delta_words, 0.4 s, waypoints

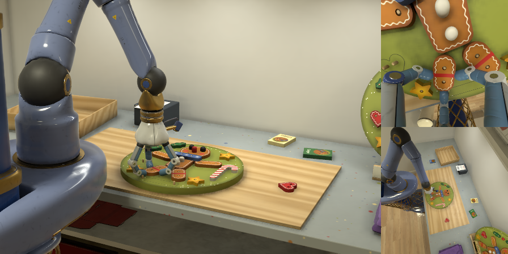R -92 621 1542, 0 100 0, 21 0 -98, 42, tips 0 -31 132, 25 14 133, -24 13 131. Base. Camera 650, 0 30 95, 100 -2 0

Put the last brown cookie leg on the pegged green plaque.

R down 1 cw 1 open 2t500498501i502500500m499501500 B500500500
